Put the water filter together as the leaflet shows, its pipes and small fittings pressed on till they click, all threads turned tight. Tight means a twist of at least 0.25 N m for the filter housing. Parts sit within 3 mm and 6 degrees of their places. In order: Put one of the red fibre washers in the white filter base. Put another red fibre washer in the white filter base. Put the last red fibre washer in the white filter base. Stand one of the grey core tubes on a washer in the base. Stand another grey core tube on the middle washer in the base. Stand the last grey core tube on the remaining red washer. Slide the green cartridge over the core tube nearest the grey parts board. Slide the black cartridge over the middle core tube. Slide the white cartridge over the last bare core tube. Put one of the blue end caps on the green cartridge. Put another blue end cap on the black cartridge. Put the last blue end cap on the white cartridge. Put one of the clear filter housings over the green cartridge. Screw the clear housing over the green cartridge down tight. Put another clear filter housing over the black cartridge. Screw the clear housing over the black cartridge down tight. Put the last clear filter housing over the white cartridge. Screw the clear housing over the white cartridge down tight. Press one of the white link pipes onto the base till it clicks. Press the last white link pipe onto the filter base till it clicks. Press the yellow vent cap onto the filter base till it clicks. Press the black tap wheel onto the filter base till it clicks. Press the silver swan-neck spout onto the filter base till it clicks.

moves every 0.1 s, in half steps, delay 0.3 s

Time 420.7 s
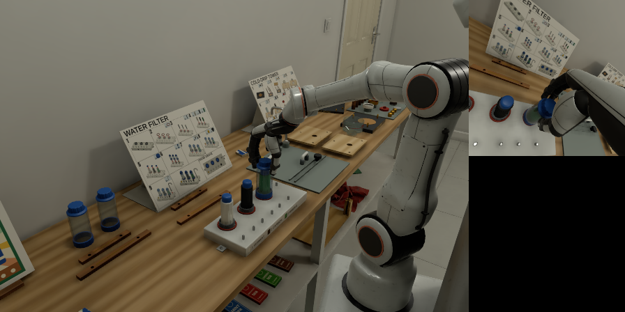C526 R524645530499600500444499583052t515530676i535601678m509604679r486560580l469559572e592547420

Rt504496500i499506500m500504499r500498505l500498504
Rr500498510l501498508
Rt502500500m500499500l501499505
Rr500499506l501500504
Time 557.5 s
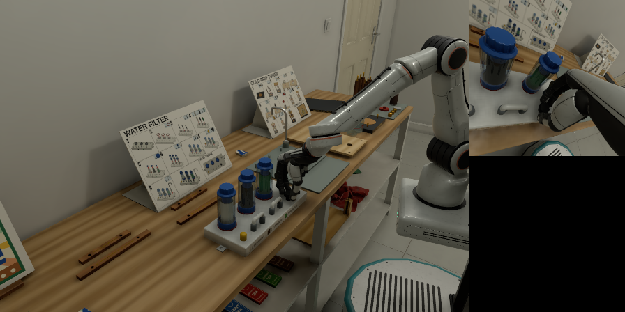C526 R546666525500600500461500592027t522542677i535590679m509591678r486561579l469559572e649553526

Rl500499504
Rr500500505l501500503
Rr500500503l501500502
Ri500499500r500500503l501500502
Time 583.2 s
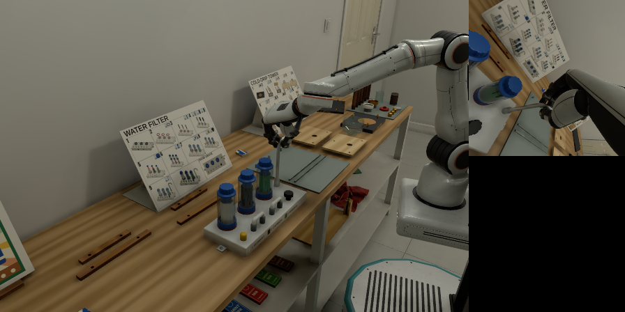C526 R540632552518589542420489559006t521553675i534582678m509579676r486560580l468559572e655551531

Rr500501505
Rr500500503l500500502
Rr500500503
Rr500498503l501500502
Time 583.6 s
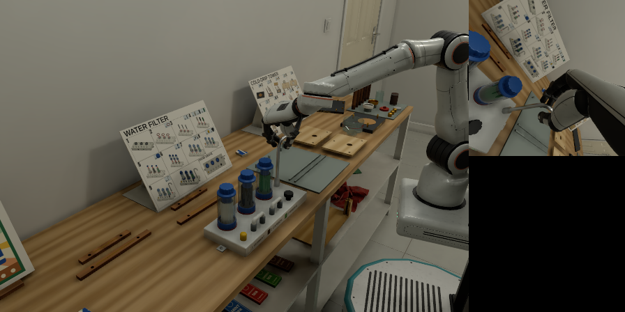C526 R540633552518589542420489559022t521545676i534588678m509588677r486558590l469556581e655551531

R503494500t500497500i500504500m500503500l501500502
R501474502499500498500t500491500i500509500m500509500
R500448500t500486500i500514500m500513500l500499501
R502426499499500498500
R508418497
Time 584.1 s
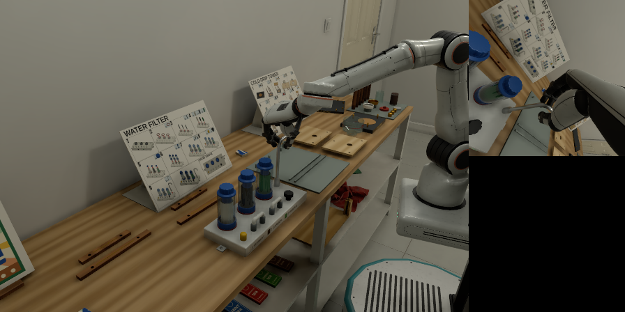C526 R540632552518589542420489559023t521545676i534589678m509589678r486557594l470556583e655551531

R523424484l501500500
R541432471
R549448465
R547462466
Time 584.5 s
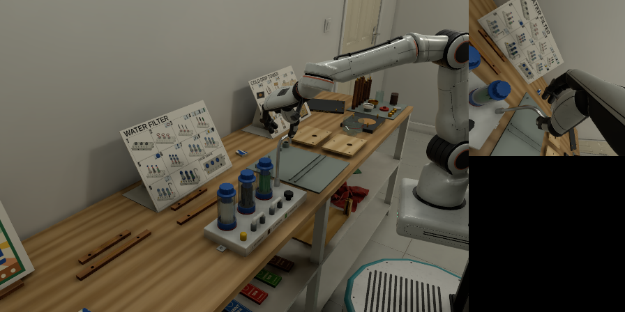C526 R541616551519589541420490559050t521531676i534602678m509602678r486557594l469555584e659549532

R539476472
R530482480
R517490489
hold
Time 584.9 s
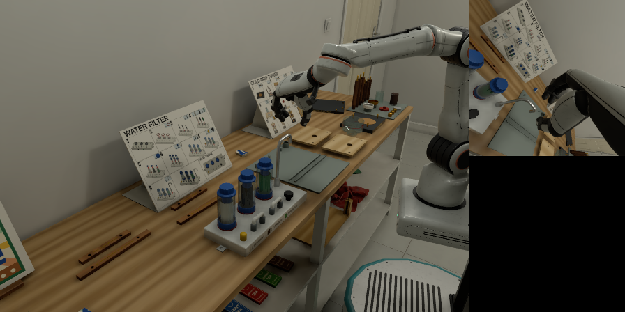C526 R551606543518589541420490559050t521531676i534602678m509602678r486557594l470556584e667548532

hold
hold
hold
hold
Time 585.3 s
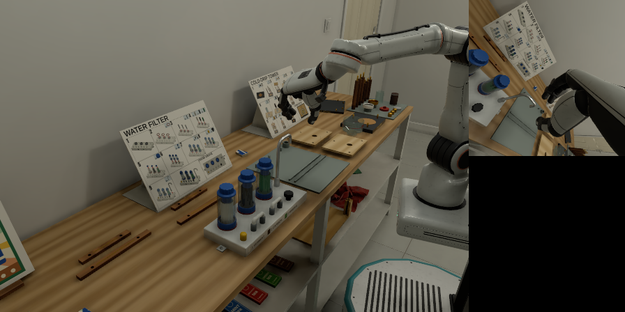C526 R554604541519589541420490559050t521531676i534602678m509602678r486557594l470556584e668548533

hold
hold
hold
hold
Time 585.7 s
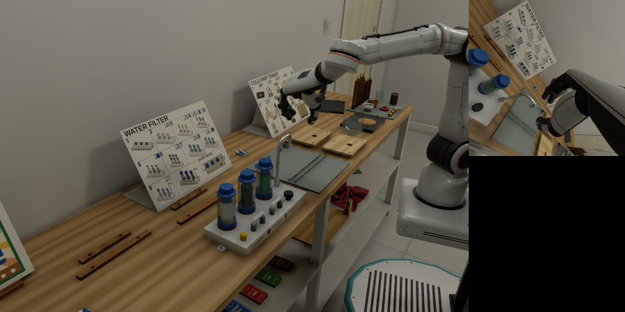C526 R554604541519589541420490559050t521531676i534602678m509602678r486557594l470556584e668548532

hold
hold
hold
hold
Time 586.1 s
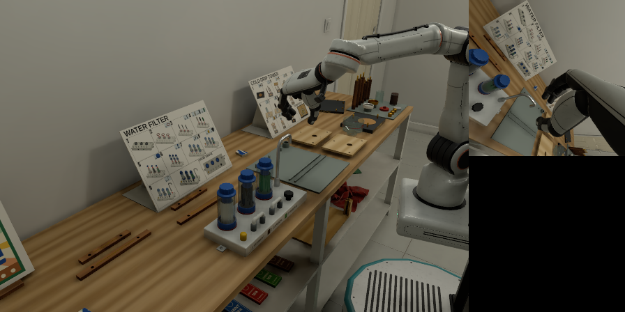C526 R554604541519589541420490559050t521531676i534602678m509602678r486557594l470556584e668548532

done
